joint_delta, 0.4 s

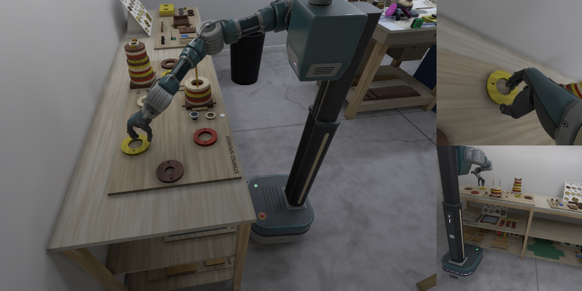R joints 80 -5 -106 50 51 -68 91, 685 105 931, 1 0 -100, 94 -34 1, 43, tips 15 18 124, 24 76 125, 7 76 125, -10 40 66, -22 39 60. Torso joints 789. Base. Camera 416 816 1584, -3 -70 -71, -100 6 -1

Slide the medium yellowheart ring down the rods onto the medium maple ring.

R452493543470440508480499t500502500i500499500m500499500r500500499l500500500 B500500500
